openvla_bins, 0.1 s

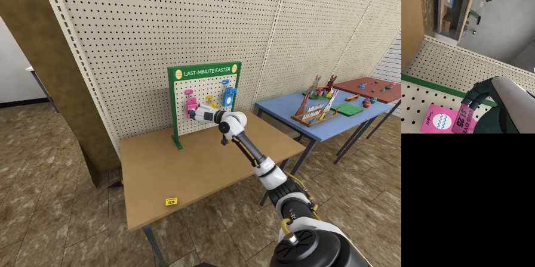R -13 -102 737, -27 -33 90, -95 -3 -30, 43, tips 15 16 125, 24 75 125, 7 75 126, -10 42 56, -22 41 51. Base. Head -34 34. Camera 1439, 3 -80 -60

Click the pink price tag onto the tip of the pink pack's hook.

130 122 123 140 123 118 76 128 128 128 128 128 128 128 128 128 128 128 128 128 128 128 128 128 128 128 128
